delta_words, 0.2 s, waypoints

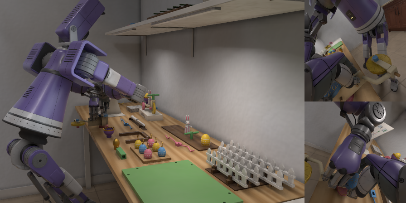R -313 388 1800, 0 100 0, -1 0 100, 55, tips 15 11 124, 24 81 126, 6 81 125, -10 43 56. L -383 416 1784, -3 98 -18, -21 17 96, 2, tips 16 -39 124, 21 -58 127, 4 -55 125, -12 -52 121. Base. Camera 476, 0 17 99, 100 0 0

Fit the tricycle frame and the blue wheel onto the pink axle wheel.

R up 2 open 2t500498500i500502500m500502500r500500500 L right 0 close 2t499475488i499514495m501507496r500503499 B500500500
